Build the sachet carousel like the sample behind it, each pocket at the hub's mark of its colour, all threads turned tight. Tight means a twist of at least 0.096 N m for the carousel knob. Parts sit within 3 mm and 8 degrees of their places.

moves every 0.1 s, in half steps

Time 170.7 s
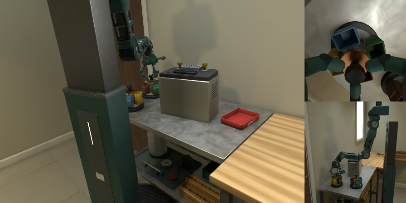C522 R495590580500600500459500409037t500473637i523513636m477513637e472535500

Rt500505500i496498500m504497500
R501500498500502500500
R500500500500506500500t500505500i496498500m504497500
R500500500500510500500t500499500i499500500m501499499
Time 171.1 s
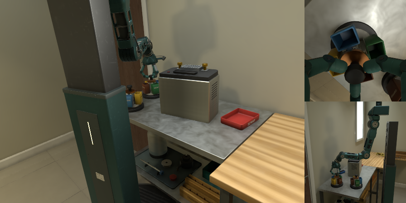C522 R495590580500600500457500410029t500477637i519511636m480512637e472535500

R500500500500530500500t500500499i498499499m503498498
R500500500500566500500t500501498i498499498m504498497
R500500500500596500500
R502500501500608500500t500503499i496498499m505497498
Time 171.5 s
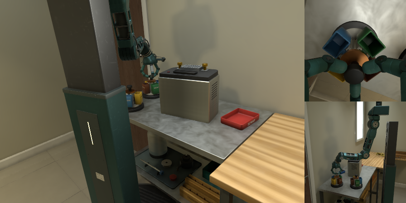C522 R494590580499600500417500444028t500477636i518511635m480511636e471534503

R502500501500610500500t500504499i496498499
R502500501498610499500t500504498i495497498m506496497
R502500501498612499500t500504498i495497497m507496496
R504500501500612500500t500505497i494496496m508495495
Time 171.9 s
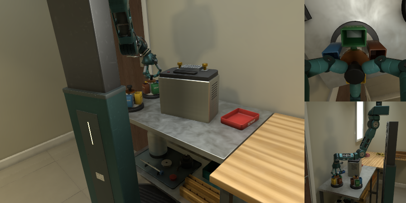C522 R494590580500600500402500522026t500478636i518510635m481511636e470529516

R504500501500600500500t500503499i496498498m505497498
R503500500499570502500t500501500i499500500m501500500
R503500500499530502500t500499500i501500500m499501500
R504500498499486502500t500498500i501501500m498501500
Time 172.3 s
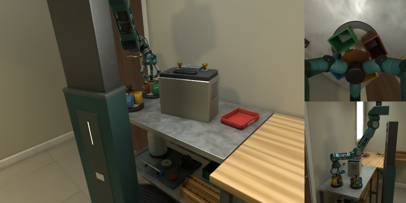C522 R495590580501600500419500558029t500478636i519511636m480512636e472525525

R503500500499448502500t500497500i501501500m498501500
R500502500500416503500t500496500i502501500m498501500
R500502500502398501500i502501499m498501500
R498500499500392500500
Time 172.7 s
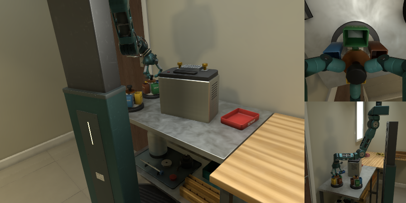C522 R495590580500600500400500499035t500474636i522512636m478513637e471529516

R498500499500390500500m499501500
R501500498502390501500i501501501
R501500498502392501500
R501500498503394500500t500500501i501501501
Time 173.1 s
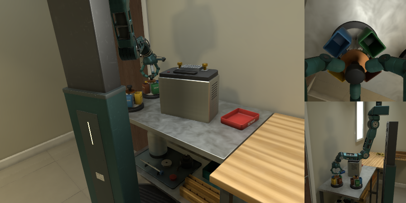C522 R495590580499600499432499427037t500473636i523513636m477513637e471534504

R501500498503408500500t500504501i497498501m504498500
R502500501501450498500t500505500i496498500
R502500501t500505500i496498500m504497500
R500500500500506500500t500499499i499500499m501499499
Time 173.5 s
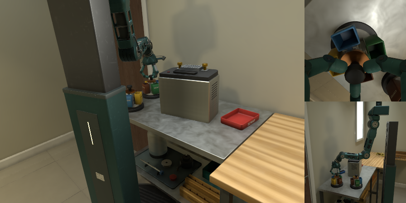C522 R495590580500600500458500409029t500478637i519511636m480512637e472535500

R500500500500524500500t500500499i498499498m503498498
R500502500500560500500t500501498i497498498m504498497
R501500498500592500500t500503499
R502500501500606500500i497498499m505497498
